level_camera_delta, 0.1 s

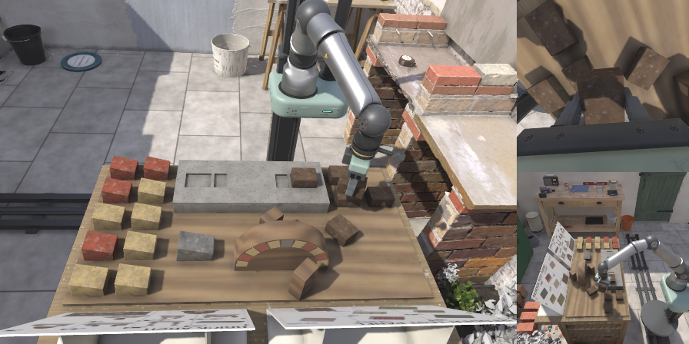R 316 726 706, 0 100 0, -34 0 -94, 56. Base. Camera 858, 5 70 71, 100 -7 0

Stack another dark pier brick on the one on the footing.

R454483529500478500490
